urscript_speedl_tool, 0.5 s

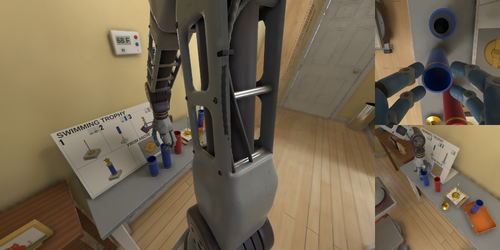R -106 397 441, 0 100 -1, -73 1 69, 33, tips 18 -25 147, 18 25 147, -18 25 147, -18 -25 147. Camera 544, 0 55 84, 100 0 0

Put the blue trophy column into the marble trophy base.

speedl(in_tool([0.001, 0.000, 0.035, 0.00, 0.00, 0.00]), a=5)
rq_move(208)
set_thumb([0.000, 0.011, -0.002])
set_index([0.000, -0.018, -0.004])
set_middle([0.000, -0.014, -0.005])
set_ring([0.000, 0.016, -0.005])
